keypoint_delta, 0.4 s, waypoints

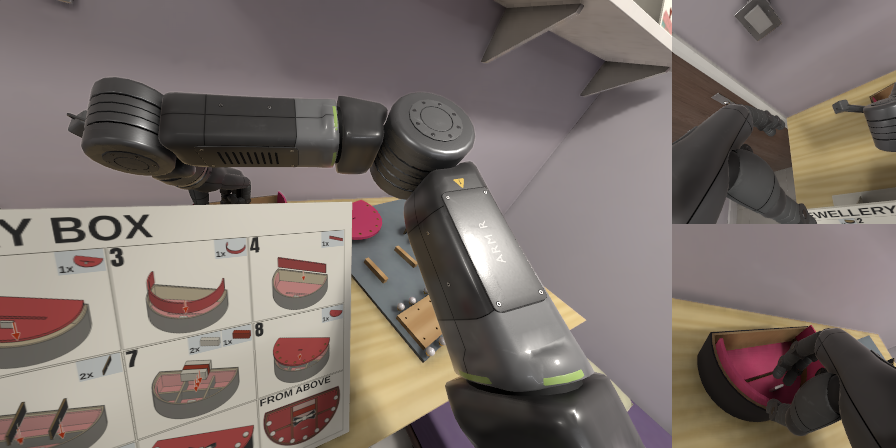R -169 285 358, 2 100 8, 26 -9 96, 22, tips 15 28 124, 23 66 125, 7 65 125, -10 40 66, -22 39 59. L -281 -17 137, 0 100 0, 60 0 -80, 96, tips 15 12 123, 23 -106 124, 6 -106 125, -10 -40 67, -21 -39 60. Base. Head -38 22. Camera 388, 12 59 80, 98 -20 0

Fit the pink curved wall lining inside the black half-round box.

R535501486513497476475504487t499501500i500500500m500500500r500500500l500500499 L501500500499500501499500501t500500500i499500500m500500500r500500500l500500500 B500500500
